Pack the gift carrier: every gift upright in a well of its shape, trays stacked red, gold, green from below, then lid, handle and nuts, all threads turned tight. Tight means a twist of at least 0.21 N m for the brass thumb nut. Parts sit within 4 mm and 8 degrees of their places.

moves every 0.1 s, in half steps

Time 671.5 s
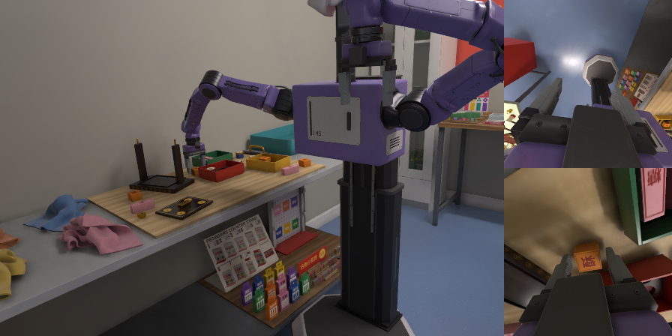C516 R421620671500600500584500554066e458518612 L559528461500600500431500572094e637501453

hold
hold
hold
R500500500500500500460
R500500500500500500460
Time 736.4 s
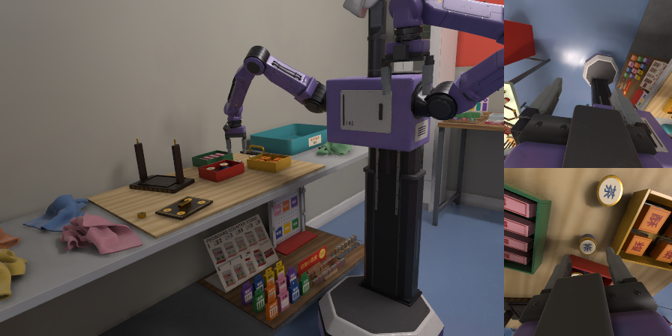C516 R471606688500600500597500477066e502498630 L595528496500600500431500572094e674501488

R499538503
R499556503
R499562503
R500558500
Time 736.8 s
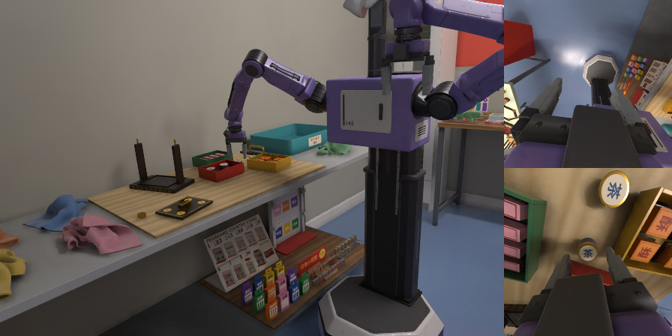C516 R471613688500600500597500477066e500502633 L595528496500600500431500572094e674501488

R500548500
R502530499
hold
hold
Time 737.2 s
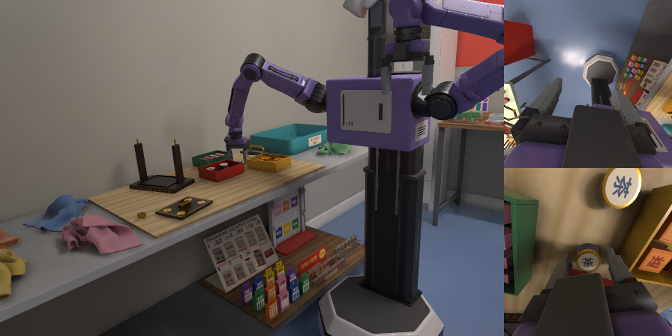C516 R471619688500600500597500477066e498505636 L595528496500600500431500572094e674501488

R500500500
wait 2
R500500500500500500460
R500500500500500500460
R500500500500500500460
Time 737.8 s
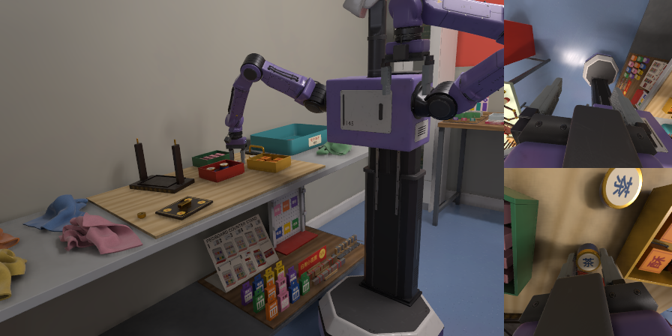C516 R471619688500600500597500477042e498505636 L595528496500600500431500572094e674501488

R500500500500500500490
R500500500500500500490
R500500500500500500490
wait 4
R500472500
R500446500500498500500
R499418494500488500500
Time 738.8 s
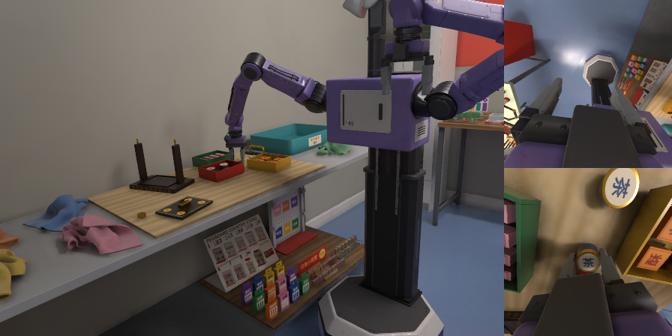C516 R471616688500600500597500478042e499503635 L595528496500600500431500572094e674501488

R498412482500474500500e529454459
R492428460500454500500
R488454442502436499500
R482480424501424497500
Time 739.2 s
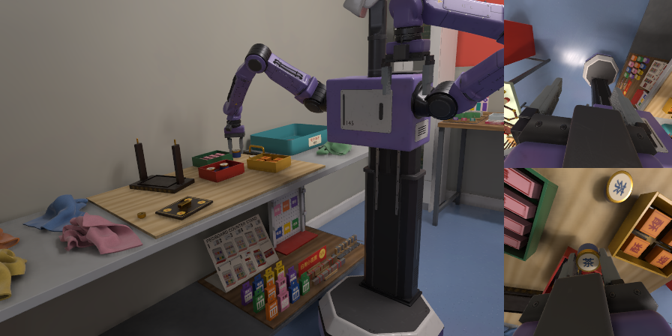C516 R470604683499600500600501499042e504496628 L595528496500600500431500572094e674501488

R480494418499420498500
R480498418499420498500
R482498417500420500500
R482498422500424500500e519486470
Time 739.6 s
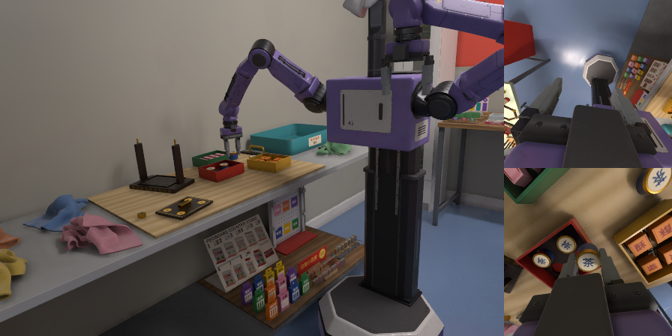C516 R467603670500600500590500543042e508492622 L595528496500600500431500572094e674501488

R485498430498432501500e516490473
R489500452498454501500e509494485
Re506496494
hold
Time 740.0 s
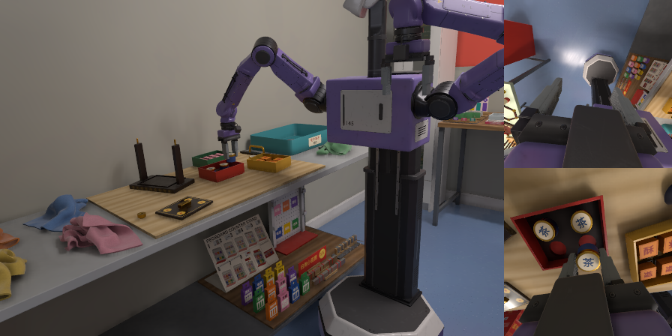C516 R465603660500600500573500569042e510490619 L595528495500600500431500572094e674501488

hold
hold
hold
R500514500
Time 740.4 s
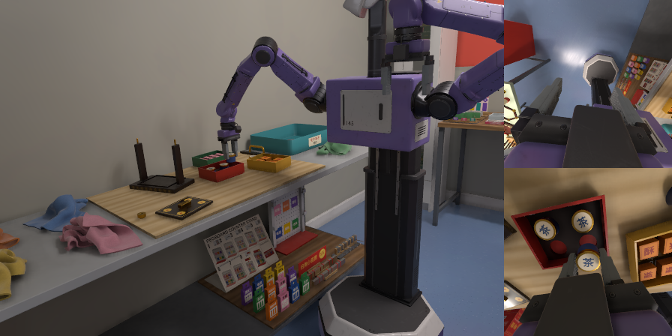C516 R465603660499600500572501569042e510490619 L595528496500600500431500572094e674501488

R500530500
R500548500
R500554500502500499500
R500554500
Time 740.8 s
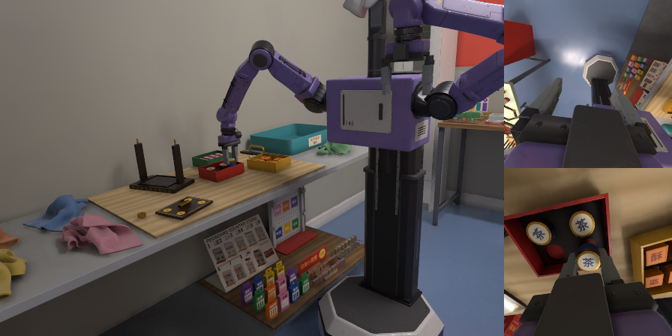C516 R465611660500600500572500569042e507493621 L595528496500600500431500572094e674501488

R500548500
R500538500
R500528500
hold
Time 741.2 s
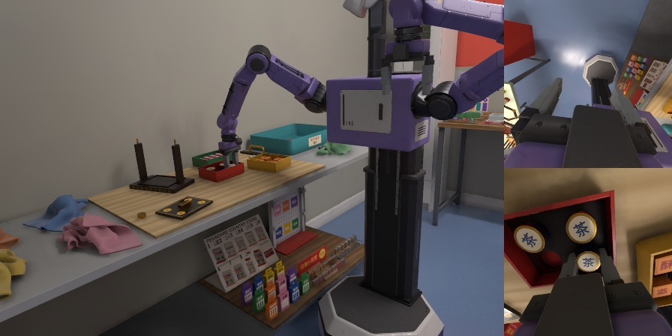C516 R464617660500600501572500569042e503497623 L595528496500600500431500572094e674501488

hold
hold
R500502500500500500510
hold
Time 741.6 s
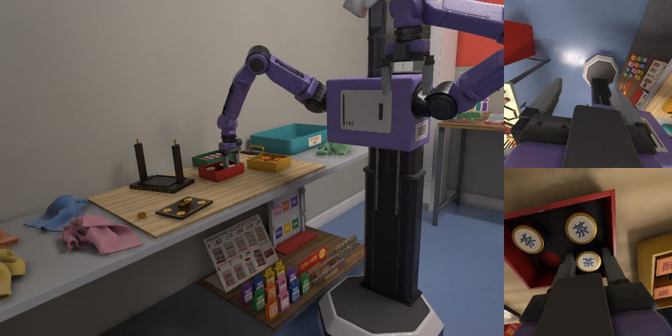C516 R465617660500600501572500569052e503498623 L595528496500600500431500572094e674501488

hold
hold
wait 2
R501476502
R503452505
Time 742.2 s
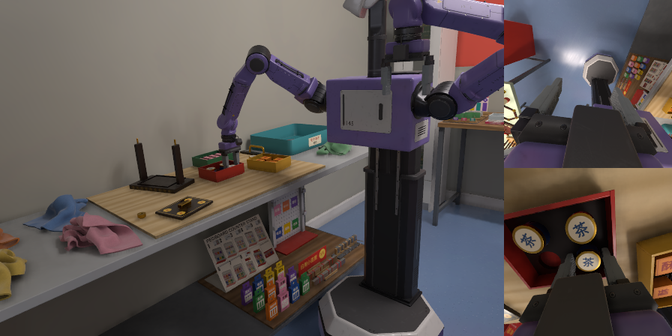C516 R464616660500600501572500569052e503497623 L595528496500600500431500572094e674501488

R513438525
R529440550500498500500
R544456579499496498500
R554474598e512482554
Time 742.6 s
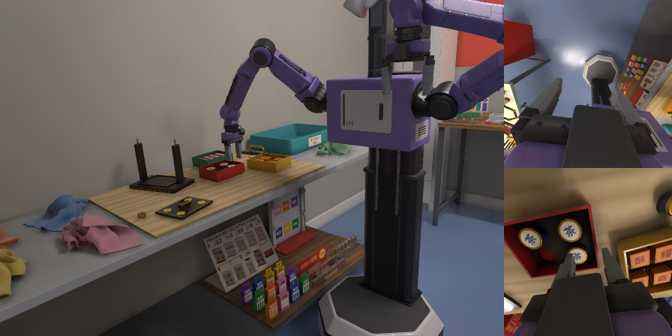C516 R469607669500600500571500570052e508491625 L595528495500600500431500572094e674501488

R561490610499496498500e504490563
R563496614500496500514e503496569
R563498614500496500500e505500572
R562498612500496500500e506504574
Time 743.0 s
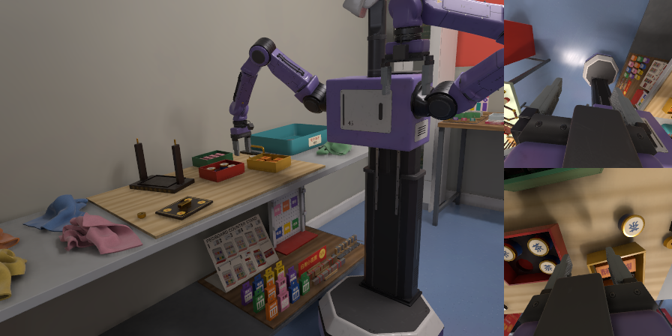C516 R479606688500600500570500572066e509490636 L595528496500600500431500572094e674501488

R562500608
R556500602502496499500
R548500586
R538498568
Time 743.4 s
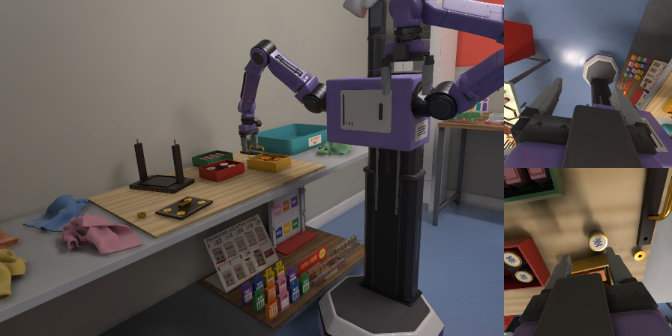C516 R488606704500600500568500573066e510491648 L595527496500600500431500572094e674501488

R523498542
hold
R504500507
hold
hold
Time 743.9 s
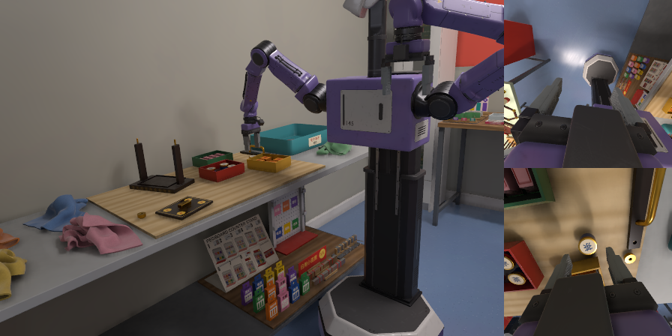C516 R490606708500600500568500573066e510492651 L595528496500600500431500572094e674501488

hold
R498518501
R497536502
R498554501
R498562501
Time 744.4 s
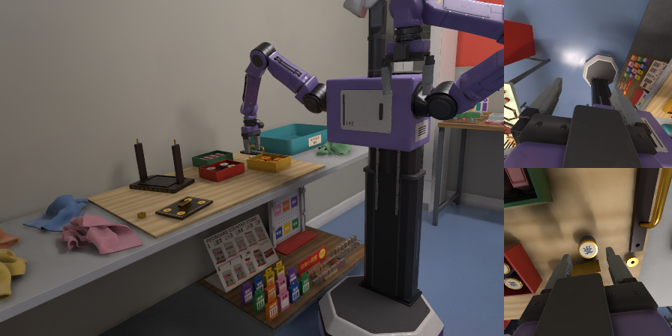C516 R490610708501600500568500573066e509495653 L595528496500600500431500572094e674501488

R500558500
R500548500501498502500
R500530500
hold
